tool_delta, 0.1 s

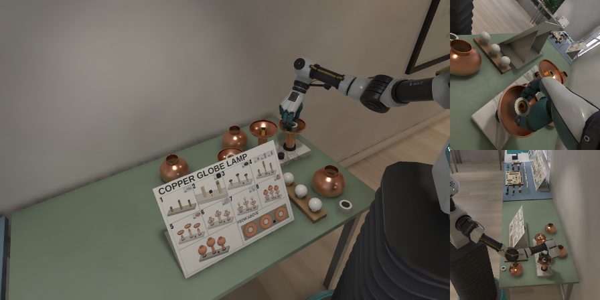R 249 701 1001, 1 100 0, -68 0 -74, 35, tips 15 18 124, 24 69 126, 7 69 125, -10 40 60, -21 40 54. Base. Camera 857, -3 64 77, 100 5 0

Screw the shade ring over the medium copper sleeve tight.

R500499501500500535485t502520496i498490497m499490497r500501497l500500499 B500500500
